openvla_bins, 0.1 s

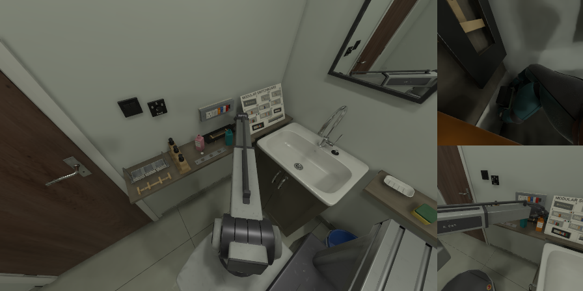R 188 -178 1209, 50 34 80, -53 -61 59, 33, tips 15 12 122, 15 83 123, 6 36 87, -8 31 78, -19 32 71. Base. Camera 770, 0 -69 -72

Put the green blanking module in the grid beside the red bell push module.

128 129 129 128 128 128 82 128 128 128 128 126 128 128 128 128 128 128 128 128 128 128 128 128 128
